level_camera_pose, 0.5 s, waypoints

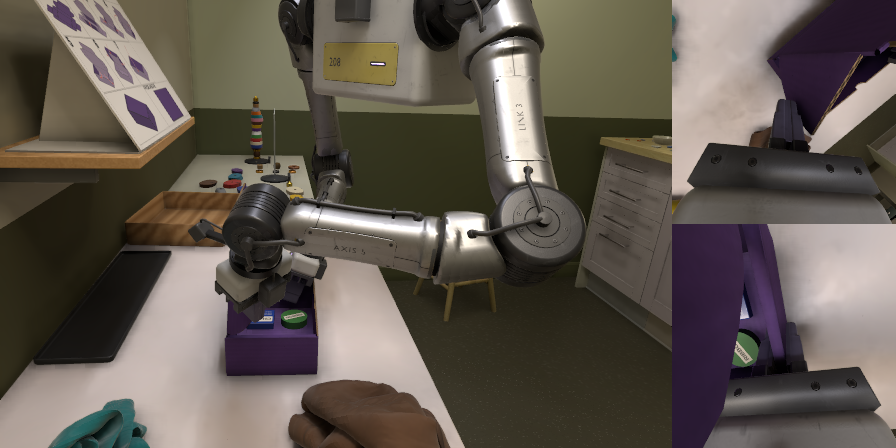R -81 471 899, -34 94 -3, -8 0 100, 9. L -113 354 627, -13 92 38, 67 -20 72, 0. Base. Camera 507, 1 33 94, 100 -4 0
R480618475466594497492500600009 L472589407487592538567480572000 B500500500

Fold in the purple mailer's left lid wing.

R480618475465594497492501600008 L470588423453586521530494595000
